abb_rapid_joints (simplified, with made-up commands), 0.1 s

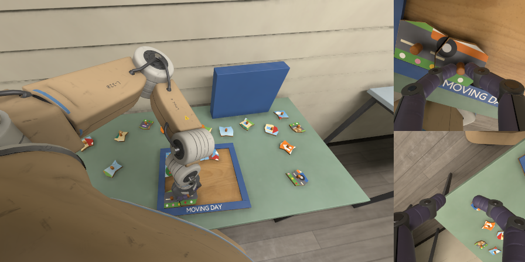R joints 144 40 -124 124 -71 34 77, 320 -291 326, 0 0 -100, 0 100 0, 33, tips 0 -25 146, 0 25 146. L joints 83 11 -120 127 -68 -25 -3, 208 154 46, 0 0 -100, 89 -45 0, 8, tips 0 14 147, 0 -10 147. Torso joints 505. Base. Head 31 52. Camera 85 38 628, 53 33 -78, 52 -85 0
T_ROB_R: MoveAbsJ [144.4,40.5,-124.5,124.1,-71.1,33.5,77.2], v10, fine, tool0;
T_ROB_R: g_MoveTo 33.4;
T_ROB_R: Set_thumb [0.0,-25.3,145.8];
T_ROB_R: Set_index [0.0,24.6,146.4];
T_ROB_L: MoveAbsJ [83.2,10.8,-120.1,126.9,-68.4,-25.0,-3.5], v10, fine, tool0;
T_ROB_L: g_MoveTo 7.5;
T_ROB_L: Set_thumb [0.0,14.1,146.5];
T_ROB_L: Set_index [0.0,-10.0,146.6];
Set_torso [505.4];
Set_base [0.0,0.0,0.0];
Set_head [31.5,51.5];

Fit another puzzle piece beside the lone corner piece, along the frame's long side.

T_ROB_R: g_MoveTo 34.1;
T_ROB_R: Set_thumb [0.0,-25.4,145.9];
T_ROB_R: Set_index [0.0,25.5,146.7];
T_ROB_L: MoveAbsJ [82.3,10.7,-120.5,126.1,-68.0,-25.8,-4.1], v40, fine, tool0;
T_ROB_L: g_MoveTo 0.0;
T_ROB_L: Set_thumb [0.0,9.2,144.9];
T_ROB_L: Set_index [0.0,-1.8,143.1];
Set_head [31.4,51.5];
